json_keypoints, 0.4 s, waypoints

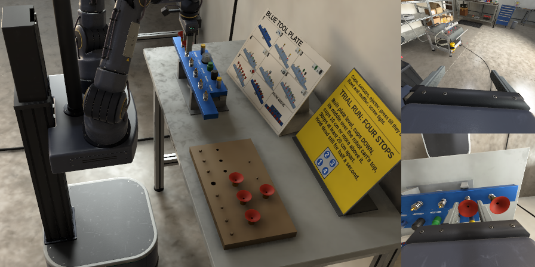R 406 152 125, 0 4 -100, 1 100 4, 43. L -169 476 296, -86 -32 -41, -35 94 0, 110. Base. Camera -11 -1421 1102, 23 72 -66, 97 -25 6
{"right": {"points": [405.2, 147.1, 244.9, 405.4, 121.0, 123.6, 405.8, 183.8, 126.4]}, "left": {"points": [-66.3, 514.1, 345.5, -191.5, 537.0, 296.4, -146.4, 415.1, 296.5]}, "base": [0.0, 0.0, 0.000]}

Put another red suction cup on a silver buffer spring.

{"right": {"points": [405.3, 146.7, 245.2, 405.4, 112.9, 123.6, 405.9, 190.7, 126.9]}, "left": {"points": [-66.3, 514.1, 345.3, -191.6, 536.9, 296.2, -146.4, 415.0, 296.3]}}
